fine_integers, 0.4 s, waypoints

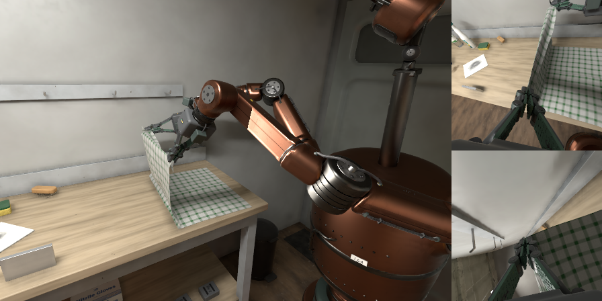R 579 -809 261, 89 -39 -23, -21 9 -97, 2. L 619 -395 278, 27 -56 -78, -94 0 -33, 3. Camera 880 291 558, -53 -78 -33, -84 55 5
57915,-80943,26145,-11201,17082,-13469,244,61902,-39490,27778,18772,-20874,9371,252

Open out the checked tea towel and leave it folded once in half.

52015,-80818,22539,-11383,16932,-13378,530,56686,-39352,24109,19214,-20298,7503,558
